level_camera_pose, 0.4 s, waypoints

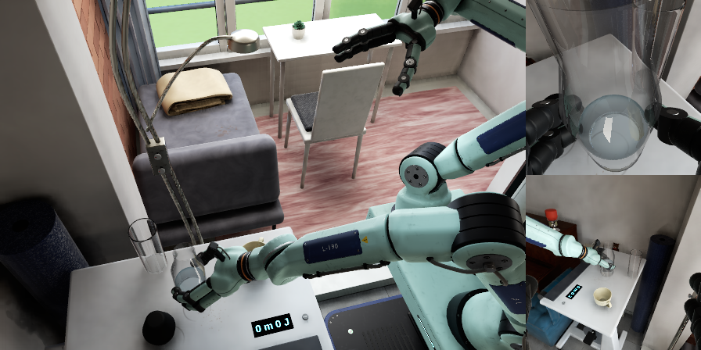R 242 528 804, -74 38 -55, -59 1 80, 152, tips 0 -92 177, 15 90 178, -15 90 178. L -171 878 464, -76 62 18, 25 3 97, 65, tips 0 44 176, 15 -42 178, -15 -44 178. Camera 1000, 0 74 67, 100 0 0
R561632451426538445441501580152t500500500i500500500m500500500 L457719366424562518525503597065t500500500i500500500m500500500

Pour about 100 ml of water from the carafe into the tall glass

L448699365422562508528522593050t500467491i500527494m500526495
